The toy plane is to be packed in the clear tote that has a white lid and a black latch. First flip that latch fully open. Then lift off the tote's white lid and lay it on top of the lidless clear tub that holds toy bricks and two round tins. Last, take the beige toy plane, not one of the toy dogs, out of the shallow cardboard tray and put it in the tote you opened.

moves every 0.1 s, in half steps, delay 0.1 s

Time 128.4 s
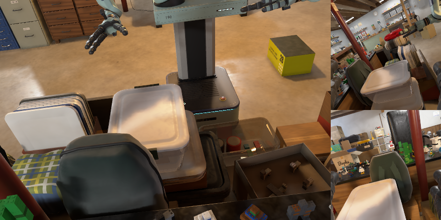C539 R419627532504507400405531498152t500408677i515590678m485590678e392539620 L579611536404507474479538590152t500592677i515409678m485409678e644530601

hold
R505510504502500501500 L485508489507494498500t500496500i500504500m500504500
R516528508503500503500 L462520468520486496500t500493500i500508500m500508500
R521542511507498504500 L443530456528480492500t500490500i500510500m500510500
R523546512507498504500 L438532452530478491500t500489500i500510500m500510500
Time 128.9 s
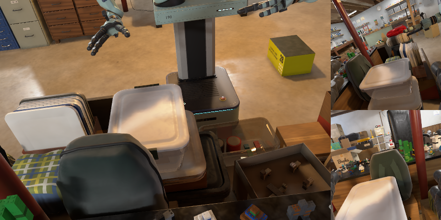C539 R422633533504510401404529499152t500408677i515590678m485590678e391543618 L573615531406513468472528592145t500585677i515417678m485417678e639529598

R525544513506498506500 L440530453530478491500t500491500i500510500m500510500
R527544513506498506500 L442530453532478492500t500493500i500511500m500511500
R525544513507498504500 L440532453532476492500t500494500i500511500m500511500
R523544512507498504500 L440532453530476491500t500494500i500511500m500511500
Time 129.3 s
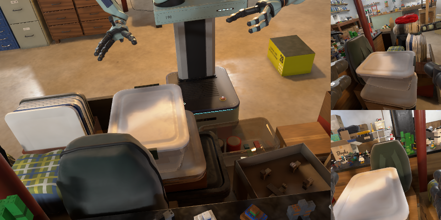C539 R428642536505514401403526499152t500408677i515590678m485590678e388552615 L560622520413526458459509591122t500575677i515430678m485430678e628526592

R523544512507498504500 L440530453530478491500t500493500i500511500m500511500
R525544513507498504500e489544490 L441530451530478491500t500493500i500511500m500511500
R525544513506498506500e488546492 L441530451530476491500t500492500i500511500m500511500
R525544513506498506500e492546487 L440530453530476491500t500492500i500510500m500510500
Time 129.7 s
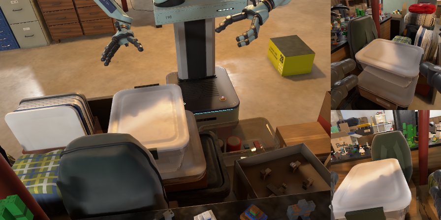C539 R433652538505519402402522499152t500408677i515590678m485590678e385561613 L548629510421540453446492584101t500566677i515443678m485443678e614525587

R525544513507498504500e494544485 L440532453530476491500t500491500i500505500m500505500
R526544511507500504500e492544487 L439532454530476491500t500491500i500503500m500503500
R524544510509500505500 L440536459531478489500t500491500
R525544508509498505500 L441536463531478489500t500500499i500504500m500504500
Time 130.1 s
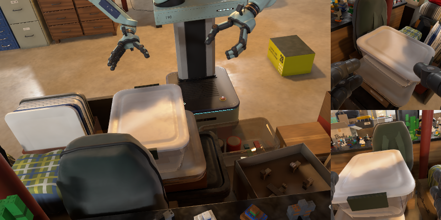C539 R438661541505524403402518499152t500408677i515590678m485590678e384571610 L536636501431555452433477571085t500556677i515449678m485449678e599525582

R525542506507498504500 L442538466528478491500t500493499i500510499m500510499
R523540501505498504500 L444538471528478492500t500499500i500500499m500500499
R520538498505498504500 L448536474526478492500t500497500i500498500m500498500e425518485
R520534496507498504500 L453534476523480493500e412518492
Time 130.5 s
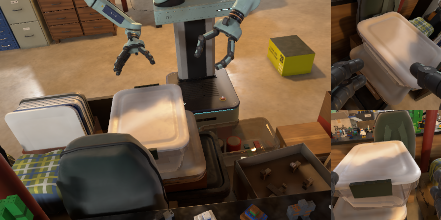C539 R443670541506528404401515499152t500408677i515590678m485590678e385580606 L524645494441568456422468554078t500552677i515452678m485452678e584529578

R518530496505498504500 L457532477521484494500e400520496
R518530491505500504500 L458530480521484494500i500499500m500499500e392526500
R518530489505500504500 L456530479522484492500e384532506
R519530487505498504500 L454532478523484493500e379544508
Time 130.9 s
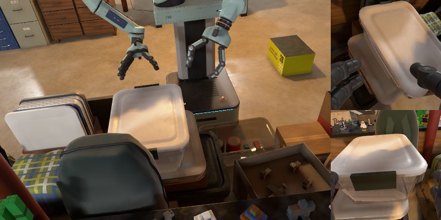C539 R447677540505531405401512498152t500408677i515590678m485590678e387586601 L515652490449577461415464539080t500552677i515450678m485450678e562535577

R520532485505498504500 L453534476523482495500e381560509
R521534482505498504500 L451536475525480494500e395572505
R523534482507500504500 L450538473525480494500e414584499
R521534482507500504500 L450540473525480494500
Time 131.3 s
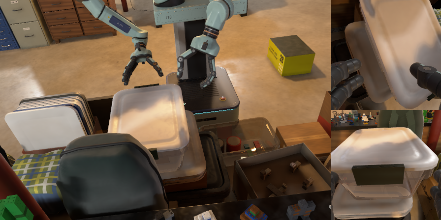C539 R451684536505535406400509498152t500408677i515590678m485590678e390592596 L505660485457585470410462521080t500552677i515450678m485450678e540549578

R518530485505500504500 L453546476523482495500
R509516491 L460552476518484496500
L468558477516488497500
L476550484511490497500
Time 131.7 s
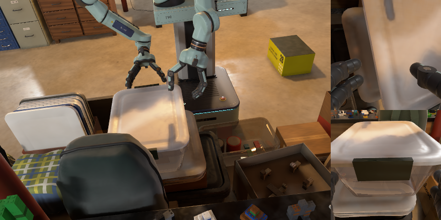C539 R453688534504537407400507498152t500408677i515590678m485590678e393595592 L497671480463591480407464505080t500552677i515450678m485450678e534571574

L488526492
L494504498500498500500
hold
hold
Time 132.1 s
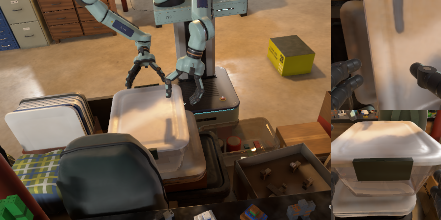C539 R453688534505537407400507498152t500408677i515590678m485590678e393594592 L495674479465592481407464501080t500552677i515450678m485450678e534576573

R501500492 L492512497
R501500484e504498495 L486522497
R503500480e501496496 L484530499
R501502479e504496493 L482528498
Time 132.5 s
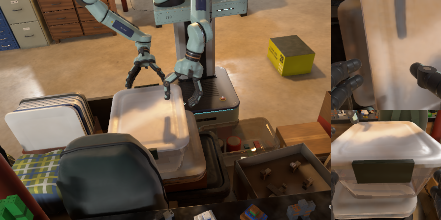C539 R453688531505537407400508498152t500408677i515590678m485590678e393594591 L493678478465592481407464501080t500552677i515450678m485450678e534581572

R503500480500498500500 L481520500
R503500480 L482510498
R501500484 L484502499
R499500485 L487500500
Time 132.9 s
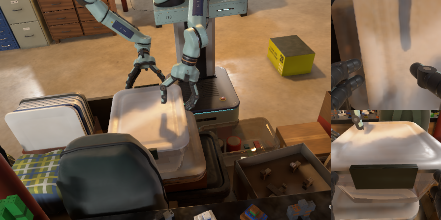C539 R454688527505537407400508497152t500408677i515590678m485590678e395593589 L489681478465592481407464502080t500552677i515450678m485450678e534586572

R499500489 L492498499
R499498491 L494500498
L497500497
R502500494 L499500496
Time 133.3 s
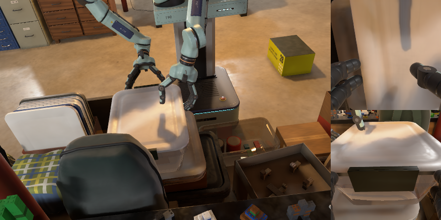C539 R453688526505537407400508497152t500408677i515591678m485590678e395592589 L488681478465592481407464502081t500552677i515448678m485448678e534587572

hold
L501496498i500502500
L510480501m500502500
L514460509
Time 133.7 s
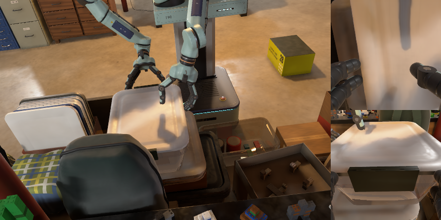C539 R453688526505537407400508497152t500408676i515591678m485590678e395592589 L489679478465592481407464501081t500552677i515449678m485449678e534585572

L490448524501500498500i500501500m500501500
L458448539501500496500
L434462547500500494500
L426480551500500494500
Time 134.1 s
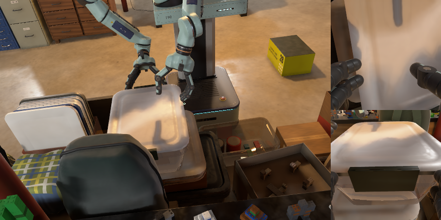C539 R453688526505537407400508497152t500408676i515591678m485590678e395592588 L482669485466592481406466501080t500552677i515450678m485450678e526574579

L423496554500500494500
L423502554500500494500e445508545
L422502556500500494500e447514546
Rt500501500 L420502556500500494500
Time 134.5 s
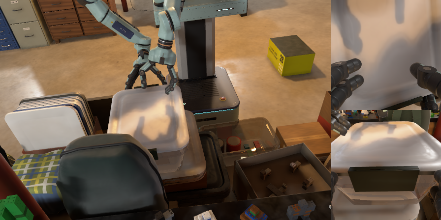C539 R453688526505537407400508497152t500408676i515591678m485590678e395592588 L465669496470593480405470501080t500552677i515450678m485450678e515574588

L420504556500500494500
L423508554500502494500
Rt500501501 L425522553502502494500
L434532547501500496500
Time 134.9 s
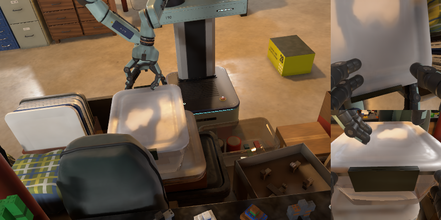C539 R453688526505537407400508497152t500408676i515591678m485590678e395592588 L449671508475595481403475502080t500552677i515450678m485450678e508580596

Ri500499501 L458532532501500498500
L484522518
R499498496 L500514513500500500500
Ri500499500 L501508515
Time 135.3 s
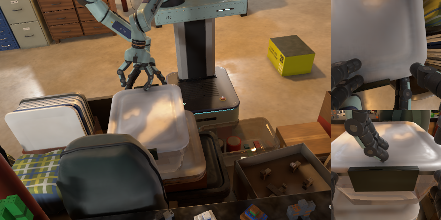C539 R453688526505537407400508497152t500408677i515591679m485590678e395592588 L444676513476595481403476502080t500552677i515450678m485450678e505584598

R499500497 L499502515
R499500497t500502501 L500500513
L500500513m500499500
L499500516
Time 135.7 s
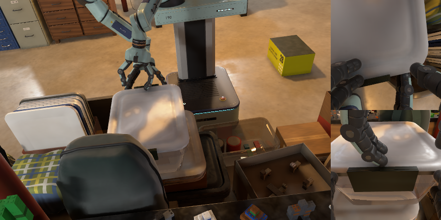C539 R453688526505537407400508497152t500407677i515590678m485590678e395592589 L444676515476595481403476502080t500552677i515450678m485451678e503582601

Rt500502500 L497502522
L497502527
L498504531
Rt500503501 L497506535502496501500m500498500
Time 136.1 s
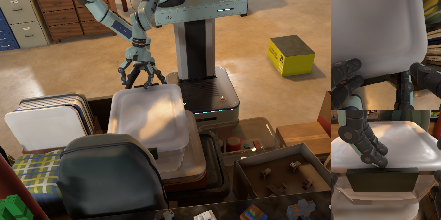C539 R453688527506537407400507497152t500406675i515591678m485590678e395592589 L444676518476595479403476504080t500552677i515450678m485450678e502579604

R500498487 L495508540496496499500e472486552
Rt500505502 L496510545490494499500
Rt500506503 L495510540494492500500
Ri500497501
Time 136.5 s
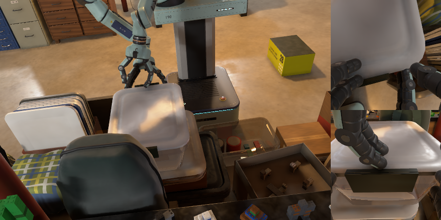C539 R453688528506537407400507497152t500405675i515592677m485590678e395592590 L443676521476592469403478510081t500552677i515450678m485448678e497575614

Rt500507504i500496502
Rt500508504 Lm500501500
hold
Rt500509503
R499498477i500495502
R499498478t500509503 L498510518512488502500m500501499
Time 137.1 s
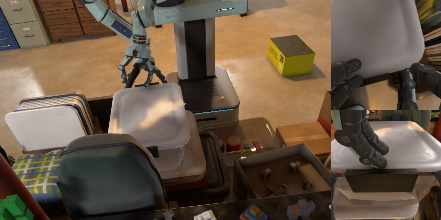C539 R453688528506537407400508496152t500406676i515593677m485590678e394592590 L443676521476592469403478510081t500552677i515450678m485448678e496575614

R499498485t500510504i500494503 L498508506516488503500
R499498489i500493503 L499504491518488504500m500502499
R499498496t500510504 L500500481518490504500
R499498502i500493503 L501498473516492503500
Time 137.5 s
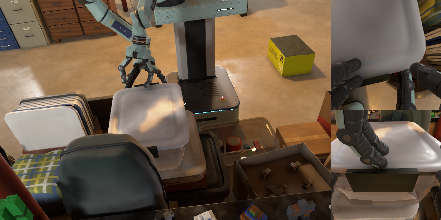C539 R453688528506537407400508496152t500409677i515592678m485590678e395592590 L443676519476594474403477506080t500552677i515450678m485449678e499578608

R502500507i500495502 L501496471512494502500
R503502509t500502501i500499500 L519484462508498503500m500500501
R504500514t500496499i500503499 L543464453505500504500
R504500512t500493498i500504498 L565460444502500507500
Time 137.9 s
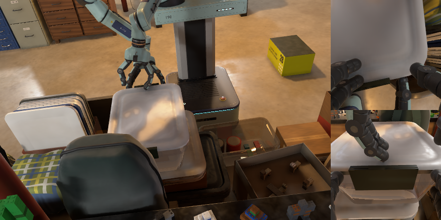C539 R453688529506537407400508497150t500415680i515586680m485590678e394593590 L446674512476595481403476502080t500552677i515450678m485450678e506580598

Rt500494497i500504498 L578474437500500506500
Rt500496498 L585490436500498506500
L586498438500498506500
L586498438500500506500
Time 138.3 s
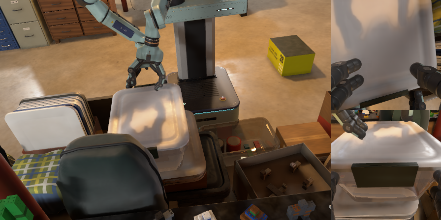C539 R454688531505537407400508497152t500409677i515590678m485590678e394593590 L462669499471594481404471501080t500552677i515450678m485450678e514574589

L586498438500500506500e550500451
L587500436500500506500
L586502438
L584512439500500506500
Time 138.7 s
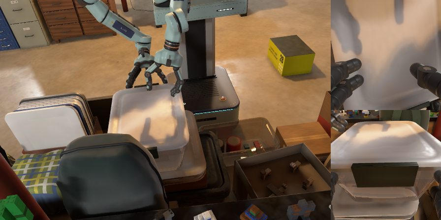C539 R454688531505537407400508497152t500408677i515590678m485590678e394593590 L480669486467593481406467502080t500552677i515450678m485450678e526575579

L578530442500500506500
L561532455
L528518478499500502500
hold
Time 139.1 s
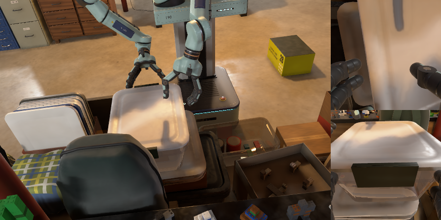C539 R454688530505537407400508497152t500408677i515590678m485590678e394593590 L494674476465592482407464502080t500552677i515450678m485450678e537582571

hold
L500500500
L500502500
R496500494 L492510497
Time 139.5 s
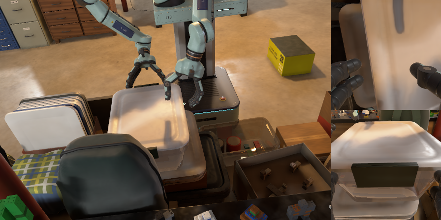C539 R454688531505537407400508497152t500408677i515590678m485590678e394593590 L494674476464591481407464502080t500552677i515450678m485450678e537582571

R491500489e497494503 L485522495
R493500489 L483528494
R497498497 L483526494
L480514496
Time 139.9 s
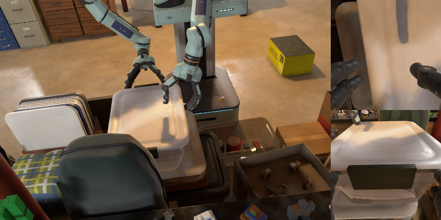C539 R453688529505537407400508497152t500408677i515590678m485590678e394592590 L491679474464592481407464502080t500552677i515450678m485450678e538590570

L482510498
L482502498
L487502500
R500500494 L490500499
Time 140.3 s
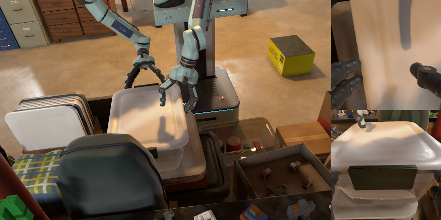C539 R453688529505537407400508497152t500408677i515590678m485590678e394592590 L488680474465592481407464502081t500552677i515449678m485449678e540595569

R499500489 L495500496
R500500487 Li500501500
R501500492 L499500496m500501499
R500500494
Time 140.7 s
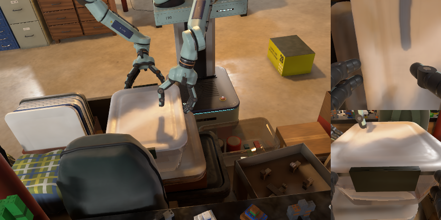C539 R453688527505537407400508497152t500408677i515591678m485590678e395592589 L487680474465592481407464502081t500552677i515449678m485449678e542599568

L501498496
R501500498i500500501 L508486501m500501500
L515472505500498500500
Ri500499501 L508460515
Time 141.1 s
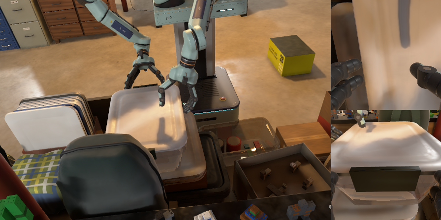C539 R453688527505537407400508497152t500408677i515591678m485590678e395592589 L488678473464591481407464501080t500552677i515449678m485450678e539593569

L481454532501500498500
L449452546499500496500
Ri500499500 L428464556500500494500
L422484563501500492500
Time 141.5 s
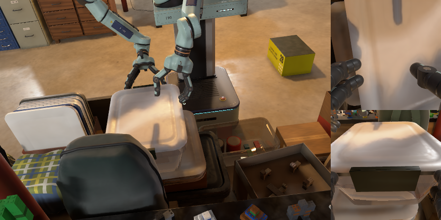C539 R452688527505537407400508497152t500408677i515591678m485590678e395592589 L480669482466592480406465501080t500552677i515450678m485450678e528578577

L422498563501500492500e434494552
L420500564501500492500
L419502566500502494500
L420502564500502494500
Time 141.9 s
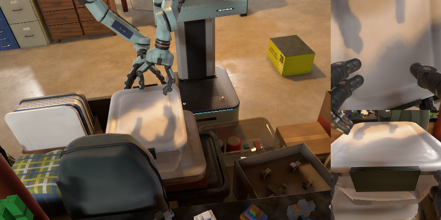C539 R452688527505537407400508497152t500408677i515591678m485590678e395592589 L463669495471594481404470501080t500552677i515450678m485450678e515577588

L422504564500500494500
L420510562500500494500
L423524561
L436534552501500496500
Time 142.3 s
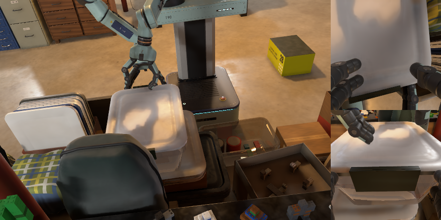C539 R453688527505537407400508497152t500408677i515591678m485590678e395592589 L446671509475595481403474501080t500552677i515450678m485450678e507582596

Rt500501500 L463530534
L488520517
R498500499 L500512513
L501506515
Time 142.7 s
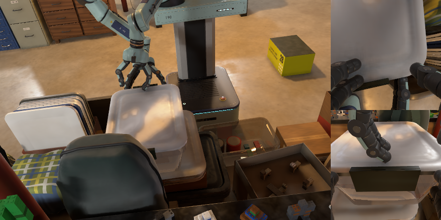C539 R452688527505537407400508497152t500408676i515591678m485590678e395592589 L442676514476595481403476501080t500552677i515450678m485450678e505585599

R496500499 L499502515
R496500499 L500500513m500499500
L499500515
R498500499500502500500t500500501 L498500518
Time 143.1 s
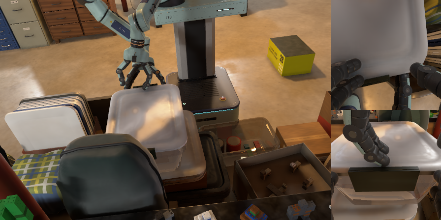C539 R452688527505537407400508497152t500408676i515590678m485590678e395592589 L442676516475595481403475502080t500552677i515450678m485450678e503582602

L499502523
R501498496500502500500 L499504527m500499500
R502498494500502500500t500502501 L497504533
R501498490t500503501 L496506537502496501500m500499501e480488535
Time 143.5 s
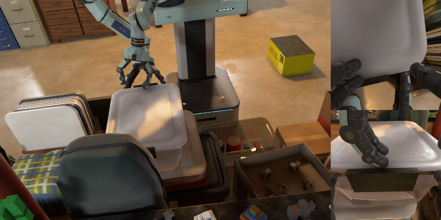C539 R452688528504538407400508498152t500406676i515591678m485590678e394592590 L442676519475595479403476504080t500552677i515450678m485449678e501579605

Ri500499500 L494510542494494500500
L494512544488494498500
R499500491500502500500t500504501i500497501 L499506521
hold
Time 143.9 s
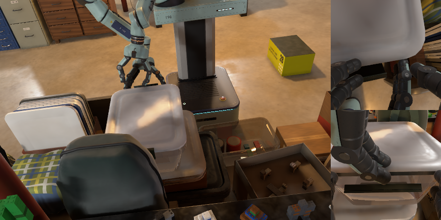C539 R452688527504537407400508499152t500408677i515590678m485590678e395592589 L441678525476593472403477505081t500552677i515450678m485449679e495576616

Ri500499501 Lm500501499
R500500500500502500500i500501500 L500500500500498500500
Ri500501500
R501500498
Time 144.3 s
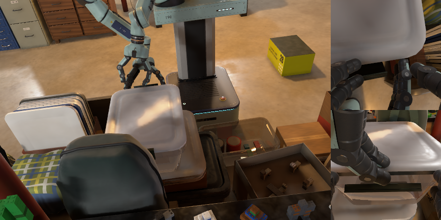C539 R452688527504537407400508499152t500409677i515590678m485590678e395592589 L441678525477593472403477504080t500552677i515450678m485450678e495576616

L502500501
Rt500501501 Le504492495
Le509482484
Rt500501501 Le513478479
